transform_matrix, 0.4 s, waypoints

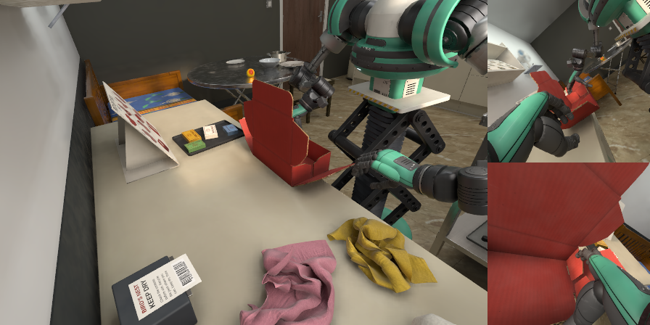R 387 -25 852, 16 5 -99, 94 -31 13, 96, tips 15 -36 106, 21 130 107, 4 133 107, -13 131 104, -31 125 83. L 313 331 905, 12 -56 -82, -19 80 -57, 27, tips 15 -26 125, 21 -68 126, 4 -68 125, -12 -68 122, -27 -70 109. Base. Camera 717 743 1298, -18 -82 -54, -96 26 -8
right matrix: 0.303 0.940 0.157 0.387 0.948 -0.314 0.051 -0.025 0.097 0.133 -0.986 0.852; gripper: 0.096; thumb: 0.015 -0.036 0.106; index: 0.021 0.130 0.107; middle: 0.004 0.133 0.107; ring: -0.013 0.131 0.104; little: -0.031 0.125 0.083
left matrix: -0.974 -0.187 0.125 0.313 -0.225 0.798 -0.559 0.331 0.005 -0.573 -0.820 0.905; gripper: 0.027; thumb: 0.015 -0.026 0.125; index: 0.021 -0.068 0.126; middle: 0.004 -0.068 0.125; ring: -0.012 -0.068 0.122; little: -0.027 -0.070 0.109
base: 0.000 0.000 0.000

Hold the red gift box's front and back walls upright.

right matrix: 0.308 0.946 0.095 0.385 0.946 -0.316 0.072 -0.025 0.098 0.068 -0.993 0.840; thumb: 0.015 -0.035 0.106; index: 0.021 0.129 0.108; middle: 0.003 0.108 0.118; little: -0.030 0.125 0.084
left matrix: -0.974 -0.189 0.123 0.316 -0.225 0.798 -0.559 0.332 0.008 -0.572 -0.820 0.903; thumb: 0.015 -0.026 0.124; index: 0.021 -0.067 0.125; middle: 0.004 -0.067 0.125
base: 0.000 0.000 0.001
